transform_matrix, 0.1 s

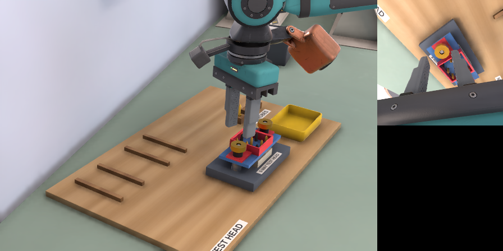R 577 376 123, 0 0 -100, 93 -38 0, 36. Camera 200 1178 575, 46 -76 -46, -84 -53 5
matrix: 0.379 0.925 -0.005 0.577 0.925 -0.379 -0.001 0.376 -0.002 -0.004 -1.000 0.123; gripper: 0.036

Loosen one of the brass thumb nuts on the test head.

matrix: 0.379 0.925 -0.005 0.577 0.925 -0.379 -0.001 0.372 -0.003 -0.005 -1.000 0.100
